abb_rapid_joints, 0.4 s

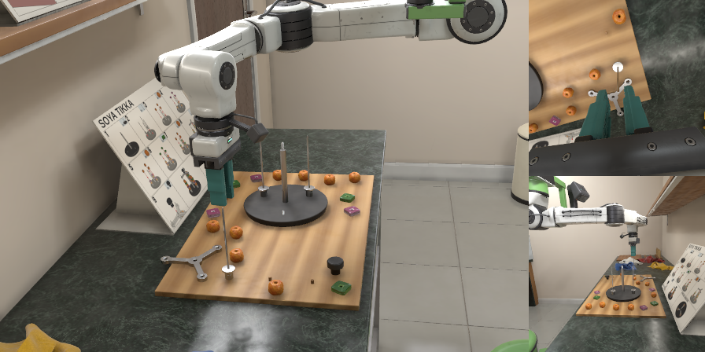R joints -2 88 -92 69 -91 88 -100, 780 368 1008, 0 0 -100, 16 99 0, 22. Torso joints 457. Base. Camera 475 1346 1494, 20 -89 -41, -98 -20 -6
MoveAbsJ [-1.8,88.4,-92.0,69.1,-90.7,87.9,-99.8], vmax, fine, tool0;
g_MoveTo 21.6;
Set_torso [457.3];
Set_base [0.0,0.0,0.0];

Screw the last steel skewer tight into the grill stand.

MoveAbsJ [-2.2,86.4,-93.2,68.1,-92.0,85.9,-100.2], vmax, fine, tool0;
Set_base [0.1,0.0,0.0];
